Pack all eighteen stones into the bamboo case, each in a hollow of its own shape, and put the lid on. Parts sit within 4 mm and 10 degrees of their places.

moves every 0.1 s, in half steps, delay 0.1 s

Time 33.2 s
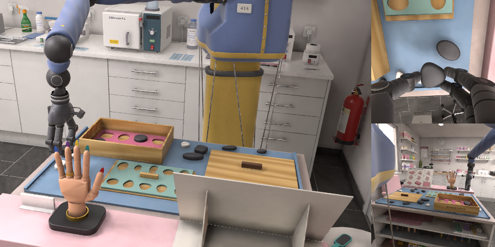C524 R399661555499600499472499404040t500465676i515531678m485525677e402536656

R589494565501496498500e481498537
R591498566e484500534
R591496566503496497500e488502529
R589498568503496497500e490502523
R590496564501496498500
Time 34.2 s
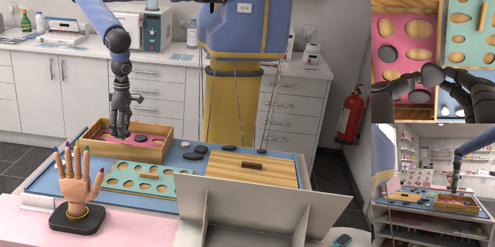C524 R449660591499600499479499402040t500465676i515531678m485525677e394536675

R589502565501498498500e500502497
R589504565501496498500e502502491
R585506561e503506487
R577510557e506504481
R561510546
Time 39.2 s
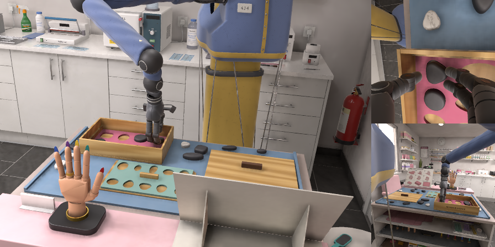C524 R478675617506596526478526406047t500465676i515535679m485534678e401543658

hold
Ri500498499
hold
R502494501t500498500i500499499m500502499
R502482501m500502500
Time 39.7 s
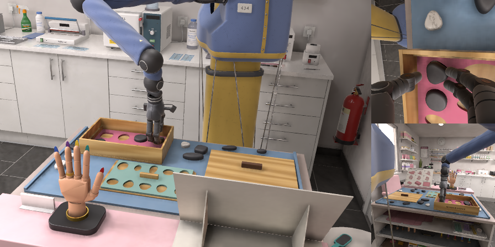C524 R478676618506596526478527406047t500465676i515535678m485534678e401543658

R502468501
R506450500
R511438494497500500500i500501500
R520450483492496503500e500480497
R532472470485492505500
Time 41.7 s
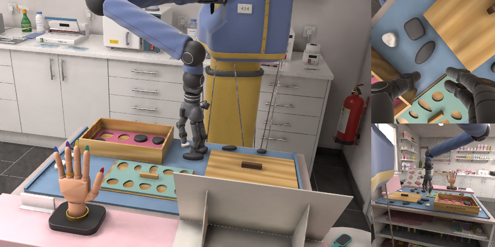C524 R512665577500600500559500419050t500463676i515535678m485536678e425539624

R544504450498462499500
R542504452498462499500e547498459
R545504452499462502500
R545502452499462502500
R545504452498462499500
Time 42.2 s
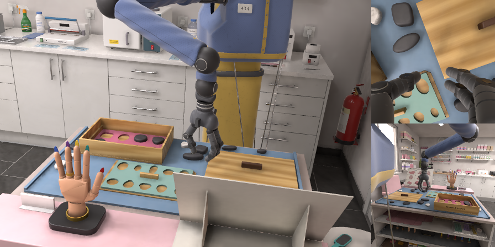C524 R523667563500600501583500445050t500463676i515535678m485536678e439538612

R544504450498464499500
R542504452497464500500
R545504452497462500500e556496464
R546504450500462500500e563494462
R545502452500462500500
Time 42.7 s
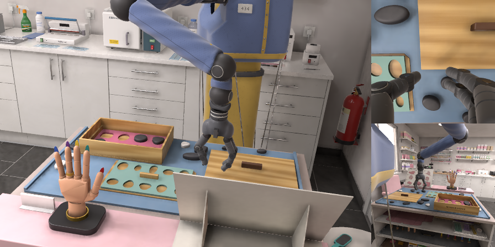C524 R536670547500600501598500481050t500463676i515535678m485536678e456538600

R545502452497462500500
R544504450497462500500
R545504449497462500500
R550506443498462499500
R554508438500464500500e586506466
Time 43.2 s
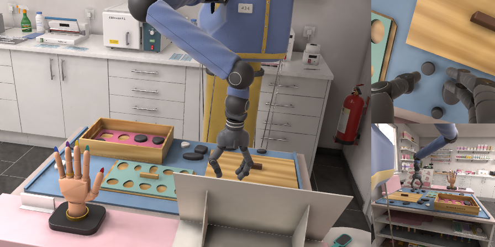C524 R547672533500600500599500517050t500463676i515535678m485536678e473538592

R557512438499472502500e592506469
R556512440497480500500e589510472
R542508455497490500500e568516480
R528504471
R513500488
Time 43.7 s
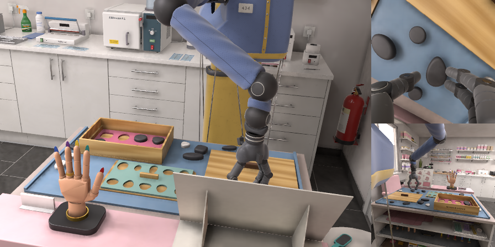C524 R560675518500600501593500536050t500463676i515535678m485536678e491539586

R504496498498500499500
hold
hold
hold
hold
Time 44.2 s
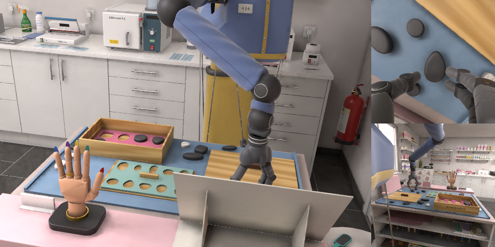C524 R561675516501600500593499536050t500463676i515535678m485536678e493540586

R505506504t500493501i500507501m500507500
R506516505
R506526505t500494500i500506500
R505530504499500502500
R503524503
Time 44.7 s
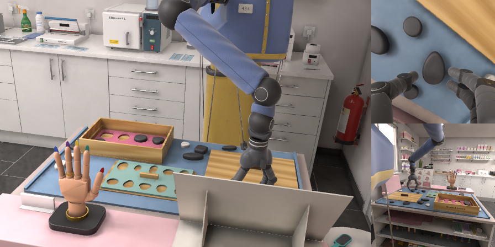C524 R562680517500600500593500536063t500457677i515542678m485542678e495543585

R502516501
hold
hold
hold
Rt500505500i500495500m500495500
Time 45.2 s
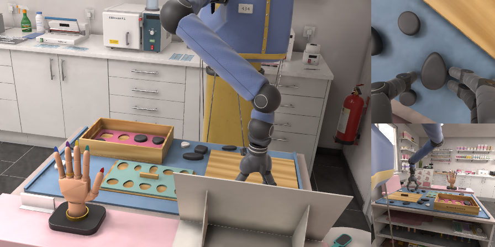C524 R562683516500600500593500536063t500456676i515542678m485542678e495545585

R503498503
Rm500495500
Rt500505500i500495500m500495500
Rt500505500i500495500m500494500
Rt500505500i500495500m500494500
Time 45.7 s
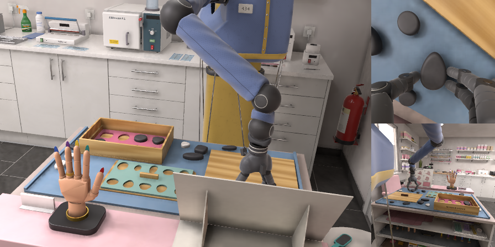C524 R562683516500600500593500536051t500462677i515536678m485535678e495545585

Rt500499500i500501500m500494500
Rt500501500i500499500m500499500
Rt500509498i500494498m500494498
Rt500517496i500488497m500490497
Rt500522493i500484496m500485495
Rt500520494m500485496
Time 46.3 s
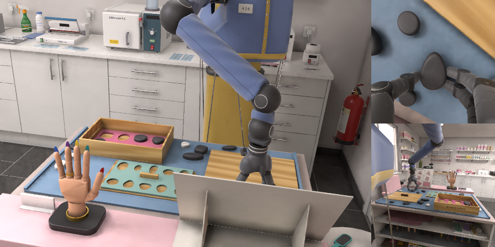C524 R562683516500600500593500536047t500464676i515535678m485532678e495545585

R500488503t500520494i500484496
R500474503
R492452509
R477432520e466456505
R458418530500504500500
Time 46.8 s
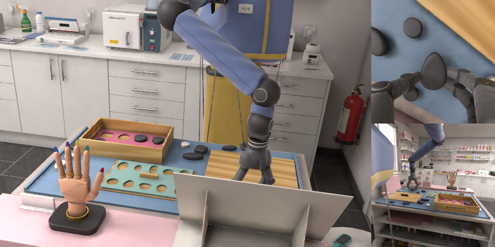C524 R561677518500600499593500536046t500465676i515535678m485532678e493542586

R442416539502508501500
R427432550503510500500
R414452555503510500500
R407474560502512501500e405484541
R408486563502514501500e407492546
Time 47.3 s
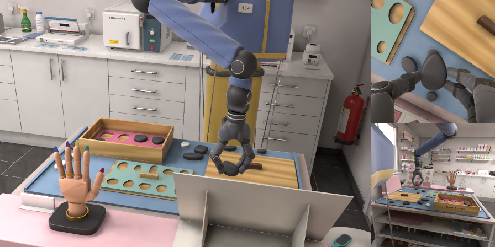C524 R542660530500600499596500529046t500465676i515535678m485532678e470530593

R406494564503514500500e404500551
R405498563503514500500e410500554
R405498563502514501500e412502558
R405496563502514501500e413502562
R405494563500514500500e418500566
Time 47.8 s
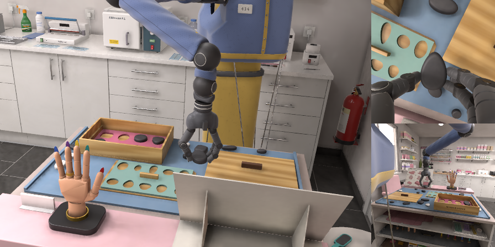C524 R516660546500600499599500516046t500465676i515535678m485532678e444528608

R406496564500514500500
R406498564502514501500
R406498564502514501500
R406494561502514501500
R405494563502514501500e432500584
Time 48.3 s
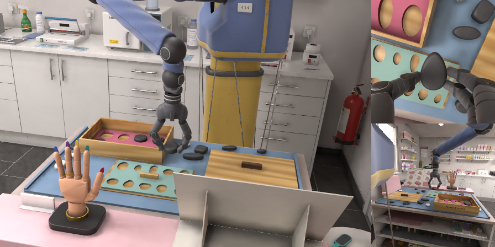C524 R487660565500600500600500501046t500465676i515535678m485532678e417529633

R405496563500514500500e437498586
R405496566500514500500
R406494564502512501500
R405496563502512501500
R405500563502512501500
